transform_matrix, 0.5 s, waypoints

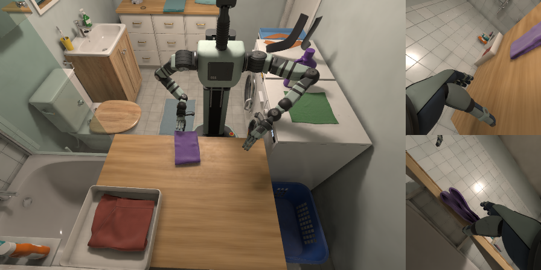R 312 -232 804, 81 4 -58, 58 2 81, 74, tips 18 34 104, 21 116 86, 3 123 91, -14 117 87. L 506 159 960, 32 -30 -90, -65 63 -43, 81, tips 12 10 103, 18 -89 104, 3 -89 106, -10 -90 102. Base. Camera 1072 -71 1821, -58 -2 -81, -3 100 0
right matrix: -0.048 0.584 0.811 0.312 0.999 0.022 0.043 -0.232 0.008 0.812 -0.584 0.804; gripper: 0.074; thumb: 0.018 0.034 0.104; index: 0.021 0.116 0.086; middle: 0.003 0.123 0.091; ring: -0.014 0.117 0.087
left matrix: -0.692 -0.649 0.317 0.506 -0.722 0.626 -0.296 0.159 -0.006 -0.434 -0.901 0.960; gripper: 0.081; thumb: 0.012 0.010 0.103; index: 0.018 -0.089 0.104; middle: 0.003 -0.089 0.106; ring: -0.010 -0.090 0.102
base: 0.000 0.000 0.000

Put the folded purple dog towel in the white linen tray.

right matrix: -0.050 0.584 0.810 0.362 0.999 0.024 0.044 -0.227 0.007 0.811 -0.585 0.803; thumb: 0.018 0.033 0.105; index: 0.021 0.116 0.087; middle: 0.003 0.124 0.091
left matrix: -0.692 -0.649 0.317 0.506 -0.722 0.625 -0.297 0.160 -0.006 -0.434 -0.901 0.960; thumb: 0.012 0.011 0.104; middle: 0.003 -0.090 0.106
